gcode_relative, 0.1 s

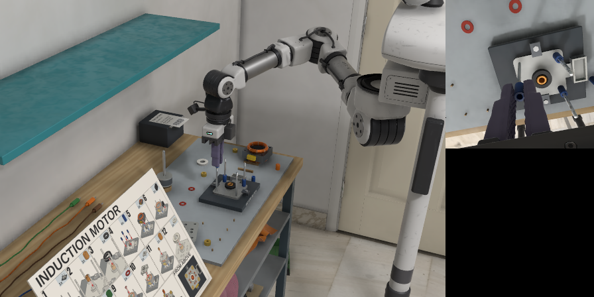R 650 39 951, 0 1 -100, -1 -100 -1, 11. Base. Camera 102 1380 1733, 33 -83 -46, -93 -38 2

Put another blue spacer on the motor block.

G91 G1 X0.0 Y-0.1 Z-2.4 A0.0 B0.0 C0.0 S7.7
